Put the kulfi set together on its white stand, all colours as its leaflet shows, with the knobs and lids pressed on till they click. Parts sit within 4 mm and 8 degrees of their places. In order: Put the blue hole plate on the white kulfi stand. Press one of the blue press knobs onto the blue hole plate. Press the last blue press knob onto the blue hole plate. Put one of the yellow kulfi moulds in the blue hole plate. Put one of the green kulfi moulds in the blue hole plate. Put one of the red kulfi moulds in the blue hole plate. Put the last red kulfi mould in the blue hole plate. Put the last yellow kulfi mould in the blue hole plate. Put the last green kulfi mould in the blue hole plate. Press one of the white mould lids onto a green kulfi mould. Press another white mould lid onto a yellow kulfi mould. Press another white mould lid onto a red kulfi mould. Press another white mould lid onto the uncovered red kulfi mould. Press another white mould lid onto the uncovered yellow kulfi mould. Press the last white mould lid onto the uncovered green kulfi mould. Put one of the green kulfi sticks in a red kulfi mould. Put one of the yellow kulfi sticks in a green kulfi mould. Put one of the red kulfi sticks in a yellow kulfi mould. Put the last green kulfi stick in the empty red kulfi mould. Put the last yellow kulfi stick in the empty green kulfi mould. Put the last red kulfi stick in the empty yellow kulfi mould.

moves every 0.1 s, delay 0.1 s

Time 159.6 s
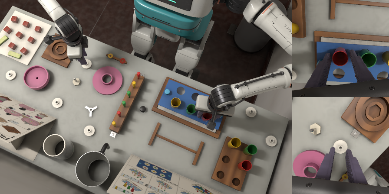C573 R435783380500600500494500600028e393699440 L560781317500600500402500520048e631707342

L513469483
L523476467
L529483459
L530488457
L530491456
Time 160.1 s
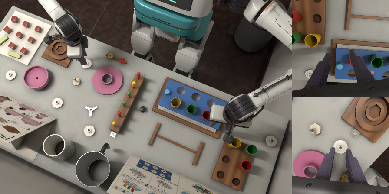C573 R435783380500600500494500600028e393699440 L571767302500600500402500520048e633704344

L530492456e495496496
L531494456e493495494
L531496456e490495492
L531501456e486499488
L528506459e484502487
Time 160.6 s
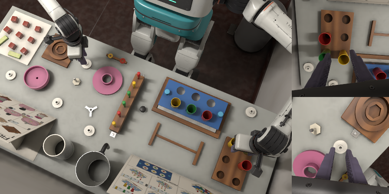C573 R435783380500600500494500600028e393699440 L586763281499600501402499520048e630702341

L518516474e490504493
L507521489
L501515497
hold
hold
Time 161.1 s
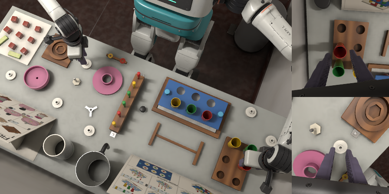C573 R435783380500600500494500600028e393699440 L594770269500600500402500520048e625704337

hold
L501511500
L501521500
L501523500
L500520500
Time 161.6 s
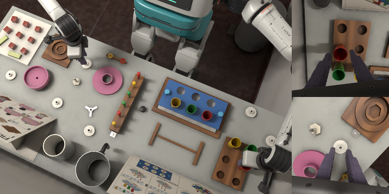C573 R435783380500600500494500600028e393699440 L594776269500600500402500520048e625705338

L500515500
L500510500
hold
hold
L500500500500500500460
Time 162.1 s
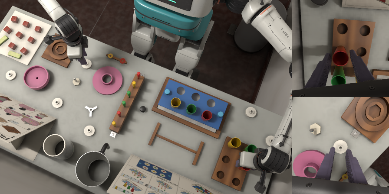C573 R435783380500600500494500600028e393699440 L594782269500600500402500520048e625708337

L500500500500500500460
L500500500500500500460
hold
L500500500500500500460
hold
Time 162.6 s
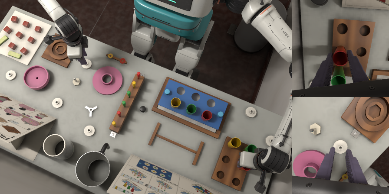C573 R435783380500600500494500600028e393699440 L594782269500600500402500520034e625708337

hold
hold
hold
hold
hold
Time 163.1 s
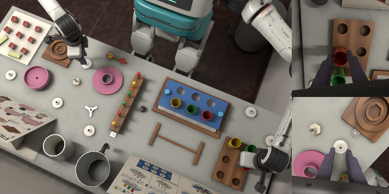C573 R435783380500600500494500600028e393699440 L594782269500600500402500520034e625708337

L500484500
L499467501
L496456507
L491454514
L486457524e509484508
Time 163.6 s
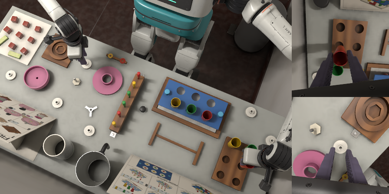C573 R435783380500600500494500600028e393699440 L593767271500600499402500520034e626704338

L480464533
L476473539
L474481542
L473487545
L471491547
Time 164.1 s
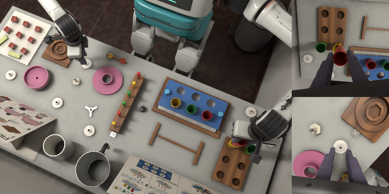C573 R435783380500600500494500600028e393699440 L581751291501600499402501520034e632699343

L471494547
L471497547
L471499547
L471501547e495495496
L470505547
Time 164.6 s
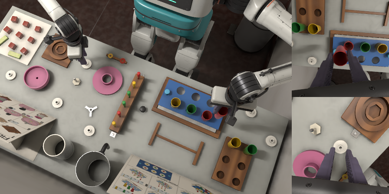C573 R435783380500600500494500600028e393699440 L567749313501600499402501520034e633699344

L471509546
L474518542
L478527536
L486530522
L494526508
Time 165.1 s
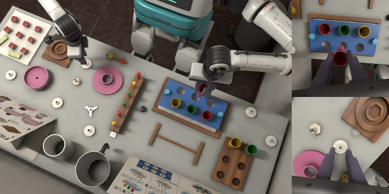C573 R435783380500600500494500600028e393699440 L552758337501600499402501520034e627698339

L499515502
hold
L500500500
hold
L500502500
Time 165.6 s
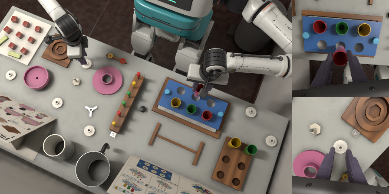C573 R435783380500600500494500600028e393699440 L552763338500600500402500520034e627701339

L500513499
L499525499
L500532500
L500533500e500508500
L500526500
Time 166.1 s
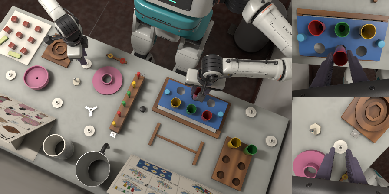C573 R435783380500600500494500600028e393699440 L552774338500600500402500520034e627705338

L500516500
L500509500
L500504500500500500514
hold
hold
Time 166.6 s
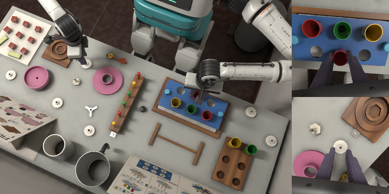C573 R435783380500600500494500600028e393699440 L552781338500600500402500520034e626707338

hold
hold
hold
hold
hold
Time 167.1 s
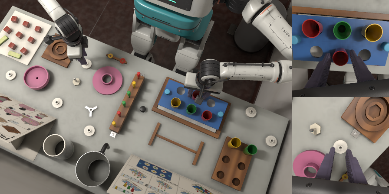C573 R435783380500600500494500600028e393699440 L552781338500600500402500520048e626707338

L501485499
L503471496
L512469482
L523476467
L530483459
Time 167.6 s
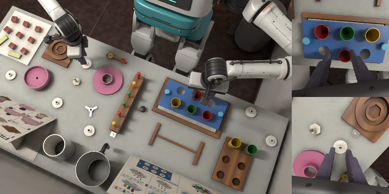C573 R435783380500600500494500600028e393699440 L555770333500600500402500520048e629704340

L531488457
L530491457
L531492456
L532494456
L531496456
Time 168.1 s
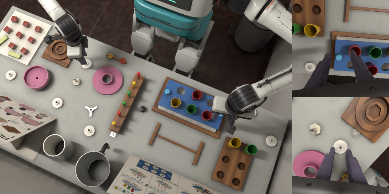C573 R435783380500600500494500600028e393699440 L572764309500600501402499520048e636703347

L530501456e498498499
L528507459e496498496
L518514474
L507520490
L501515497
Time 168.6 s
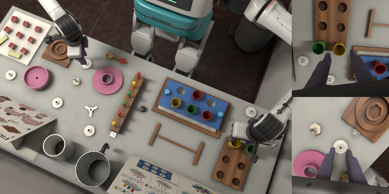C573 R435783380500600500494500600028e393699440 L586768291500600501402499520048e635703346

hold
L500501500
hold
L500502501
L500510501
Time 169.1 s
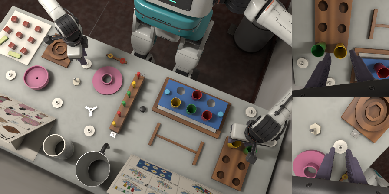C573 R435783380500600500494500600028e393699440 L586770290500600500402500520048e635704346

L501519501
L501522501
L500520500
L500515500
L500509500
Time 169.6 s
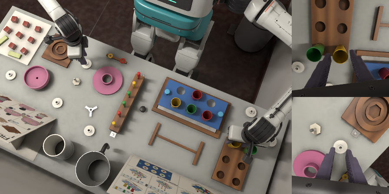C573 R435783380500600500494500600028e393699440 L586780291500600500402500520048e636706346

L500504500
hold
hold
L500500500500500500460
L500500500500500500460
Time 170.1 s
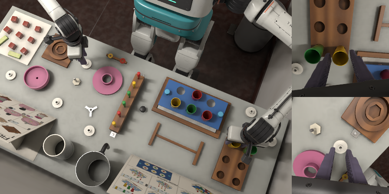C573 R435783380500600500494500600028e393699440 L586782291500600500402500520048e635706346

L500500500500500500460
hold
L500500500500500500460
L500500500500500500490
L500500500500500500490
